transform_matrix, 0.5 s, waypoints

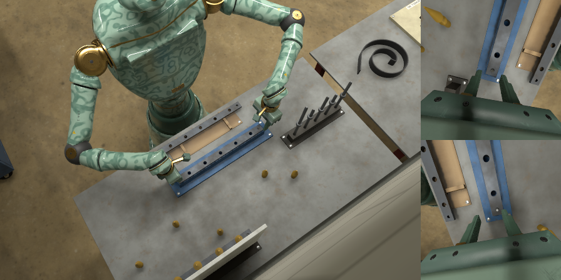R 438 -196 89, 0 19 -98, 100 0 0, 47. L 456 201 94, 4 -19 -98, -100 -6 -2, 40. Base. Camera 868 -253 1394, -33 17 -93, 55 83 -4
right matrix: -0.002 1.000 0.001 0.438 0.983 0.002 0.186 -0.196 0.186 0.001 -0.983 0.089; gripper: 0.047
left matrix: 0.058 -0.998 0.035 0.456 -0.979 -0.064 -0.193 0.201 0.195 -0.023 -0.981 0.094; gripper: 0.040
base: 0.000 0.000 0.000

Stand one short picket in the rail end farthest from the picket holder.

right matrix: 0.003 1.000 0.003 0.300 0.940 -0.004 0.342 -0.238 0.342 0.002 -0.940 0.089
left matrix: 0.463 -0.818 0.341 0.474 -0.776 -0.560 -0.290 0.258 0.428 -0.131 -0.894 0.122
